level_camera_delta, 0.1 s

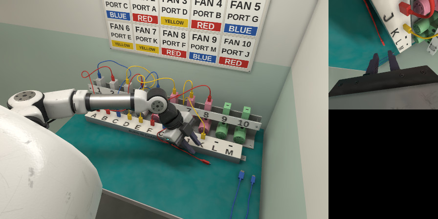R 96 600 502, 55 82 -12, 59 -29 76, 27. Base. Camera 691, -1 65 76, 100 1 0

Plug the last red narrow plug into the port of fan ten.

R512516497475482480500 B500500500
